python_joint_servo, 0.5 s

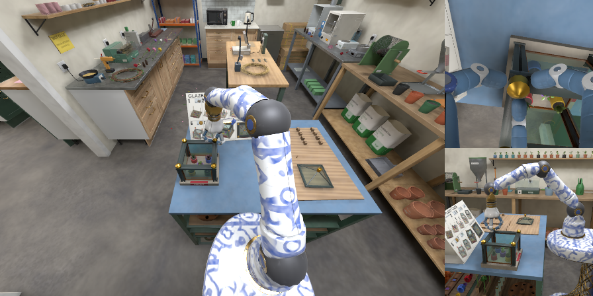R joints -11 36 15 80 -9 66 -133, 558 188 1046, 0 1 -100, -94 35 0, 30, tips 0 -23 133, 20 12 133, -20 12 133. Torso joints 582. Base. Head 0 49. Camera 18 151 1604, 66 0 -75, 0 -100 0
arm.servo_j([-0.190, 0.621, 0.259, 1.388, -0.157, 1.152, -2.315])
arm.gripper.move(0.030)
arm.move_thumb(0.000, -0.023, 0.133)
arm.move_index(0.020, 0.012, 0.133)
arm.move_middle(-0.020, 0.012, 0.133)
torso.move(0.582)
base.move(0.000, 0.000, 0.000)
head.move(0.000, 0.849)

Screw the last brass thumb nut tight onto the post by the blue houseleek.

arm.servo_j([-0.173, 0.626, 0.288, 1.385, -0.176, 1.157, -2.612])
arm.move_thumb(0.000, -0.023, 0.132)
head.move(-0.002, 0.849)
